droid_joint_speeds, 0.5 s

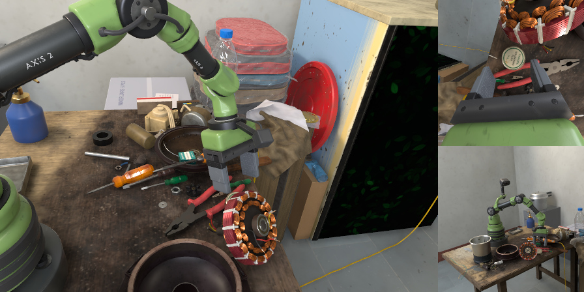R joints 17 63 75 -45 54 -85, 357 -181 71, -11 -35 -93, -97 24 2, 67. Camera -67 -388 455, 71 42 -56, 55 -83 7

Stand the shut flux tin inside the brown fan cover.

[0.06, 0.07, -0.13, 0.10, 0.11, -0.10, 0.28]
